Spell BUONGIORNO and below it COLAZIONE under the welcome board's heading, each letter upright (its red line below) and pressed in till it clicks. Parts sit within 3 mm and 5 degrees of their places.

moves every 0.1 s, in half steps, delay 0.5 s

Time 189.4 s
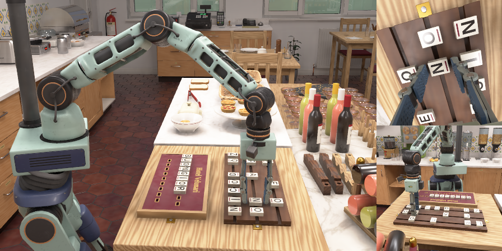C519 R545652526500600500400500508047e478538562

hold
hold
hold
hold
hold
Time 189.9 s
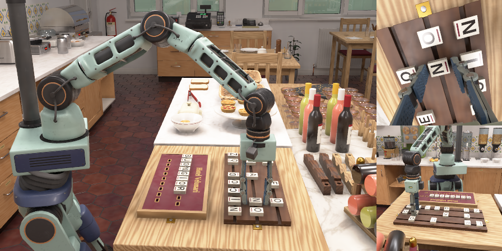C519 R545653526500600500400500508047e478538562

hold
R500498500
R500486500
R498472499
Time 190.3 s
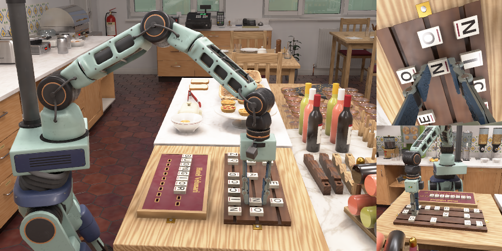C519 R545653526500600500400500508035e478538562

R493464501
R483462503
R467468505
R451476507
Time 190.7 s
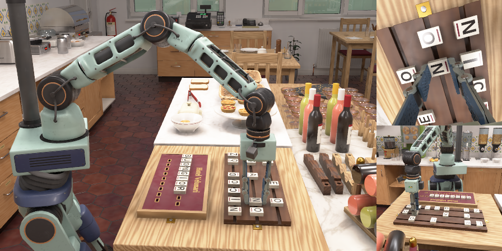C519 R545652526500600500400500508035e478537563

R431484508
R417490509
R412496511
R409498512
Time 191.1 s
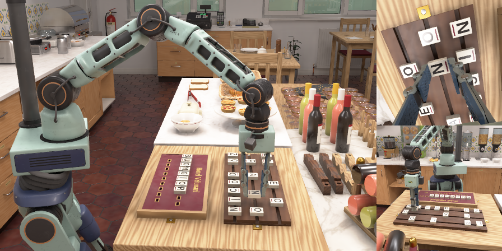C519 R543645526500600500400500508035e475533563

R409500512
R411500513
R414504512
R412508511
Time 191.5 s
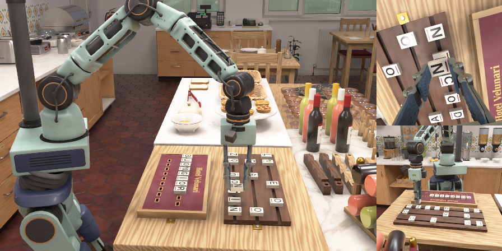C519 R529642528501600500400501508035e466522566

R423514509
R442518507
R463524505
R477524503
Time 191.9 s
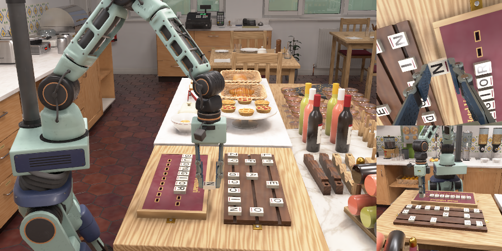C519 R507642532501600500400501507035e453510567

R488516501
R495508502
hold
hold
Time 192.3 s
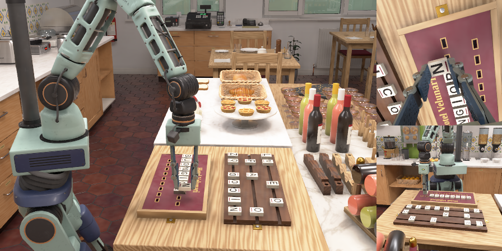C519 R493644534500600500400500507035e448506567

hold
R500502500500502500500
R500504500
R499508502
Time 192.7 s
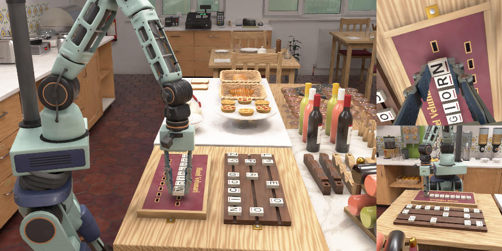C519 R489648534500600500400500507035e449507566

R499512502
R500516500
R500518500
R500518500
R500520500
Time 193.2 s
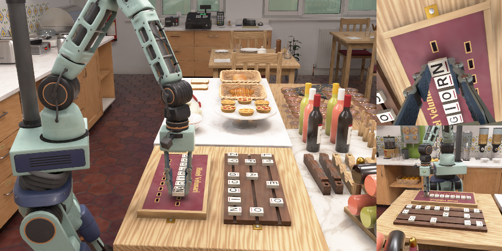C519 R489648534500600500400500508035e449507566

R500526500
R500530500
hold
R500526500
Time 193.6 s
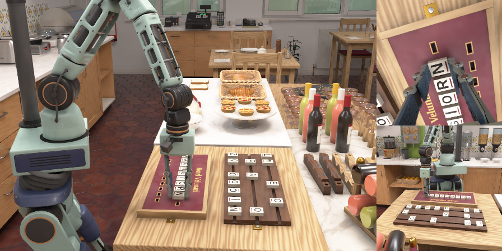C519 R489651535500600500400500508035e451508566

R500514500
R500500500
R500498500
hold
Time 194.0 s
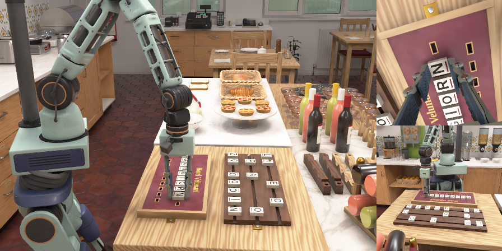C519 R489651534500600500400500508035e452509565

hold
R500496500500500500512
hold
hold
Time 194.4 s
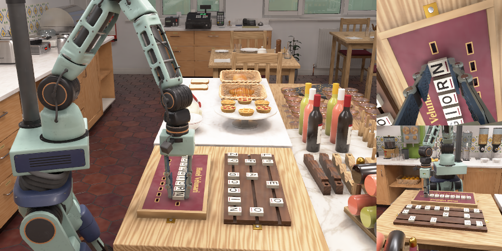C519 R489651534500600500400500508035e451509566

hold
R502494501
R500482500
R503472499
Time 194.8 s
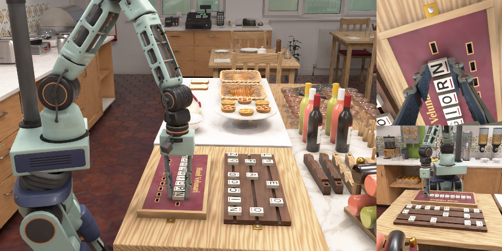C519 R489651534500600500400500508035e451509566

R511468496
R526470492
R540476483
R559484476
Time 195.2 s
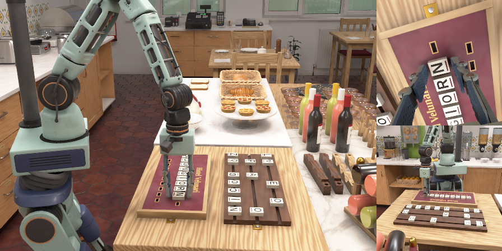C519 R490650535500600500400500508047e450508566

R576490468
R585496466
R588500465
R588500465
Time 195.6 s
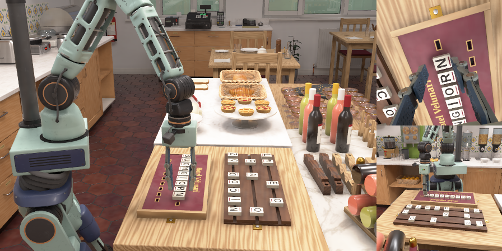C519 R492644534500600500400500508047e447506567

R587500467
R587502467499498497500
R588504465
R580508468
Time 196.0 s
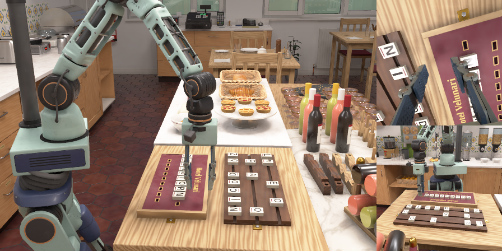C519 R507641527499600500400499508047e455512565

R566514475
R548518480
R532520488
R519516493
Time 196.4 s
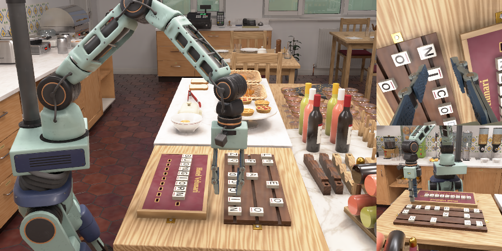C519 R526641519499600500400499508047e467523561

R508510497
R503504499
hold
hold
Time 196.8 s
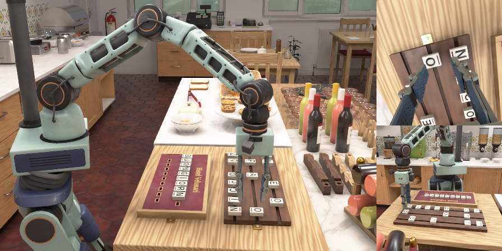C519 R542645513499600500400499508047e476537556

hold
R500510500
R502520501
R502524501
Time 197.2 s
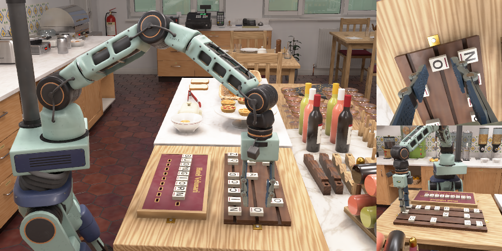C519 R544647512500600500400500508047e477538555

R500520500
R498516499
R500512500
R500506500
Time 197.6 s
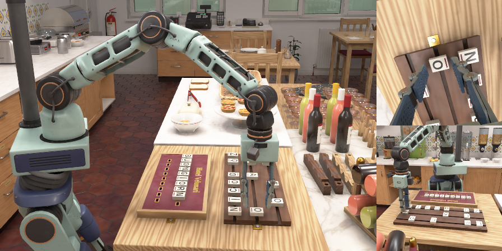C519 R543648512500600500400500508047e477538555

hold
hold
R500500500500500500479
hold
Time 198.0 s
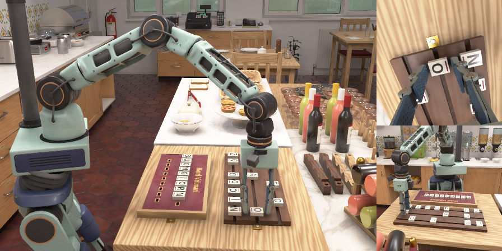C519 R544652512500600500400500508047e478540555

hold
hold
hold
hold
R501496498
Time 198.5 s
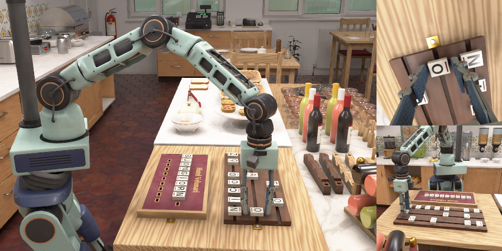C519 R544653512500600500400500508044e479541555

R500484500
R500472500
R492464503
R482462505
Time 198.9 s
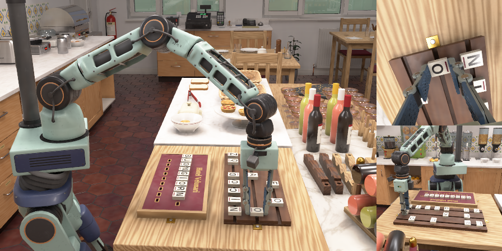C519 R544653512500600500400500508035e479541555

R468468508
R451474511
R432484515
R417490518
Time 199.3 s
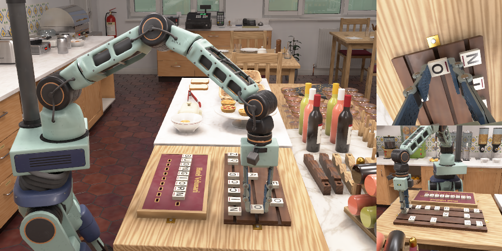C519 R544650512500600500400500508035e478539555

R410496519
R410498519
R410502519
R410502519
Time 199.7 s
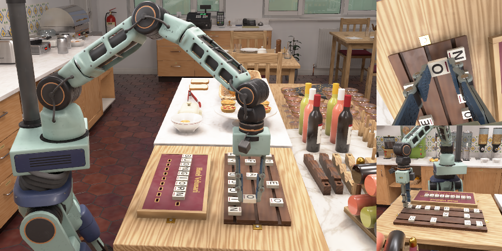C519 R535642514501600500400501508035e470527558

R414502521
R417506520
R426514517
R441520513
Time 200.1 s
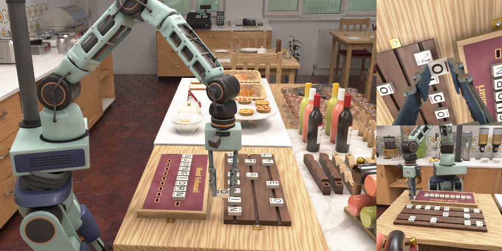C519 R518641518501600500400501508035e462518561

R459524508
R476524505
R488518501
R496508500
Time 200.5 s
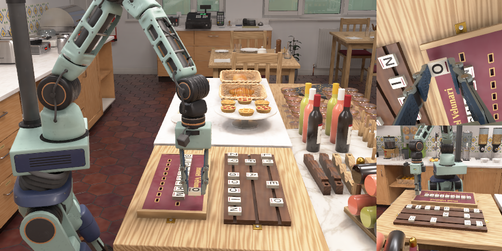C519 R499642523501600499400501507035e451509563

hold
hold
R502500501
hold
